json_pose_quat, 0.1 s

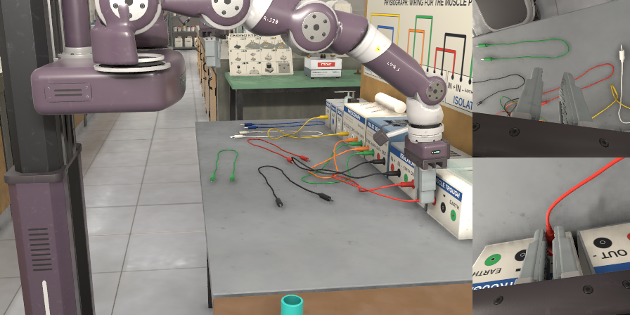R 634 -134 831, 8 0 -100, 1 100 0, 11. L 239 470 1048, -1 -19 -98, 42 89 -17, 24. Base. Camera 140 -1135 1217, 10 96 -28, 99 -10 -1
{"right": {"position": [0.634, -0.134, 0.831], "rotation": [0.042, 0.005, 0.999, 0.001], "gripper": 0.011}, "left": {"position": [0.239, 0.470, 1.048], "rotation": [0.014, 0.215, 0.972, -0.093], "gripper": 0.024}, "base": [0.000, 0.000, 0.000]}

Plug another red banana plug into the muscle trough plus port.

{"right": {"position": [0.641, -0.133, 0.833], "rotation": [0.053, 0.004, 0.999, 0.003], "gripper": 0.000}, "left": {"position": [0.240, 0.470, 1.048], "rotation": [0.013, 0.215, 0.972, -0.094]}}
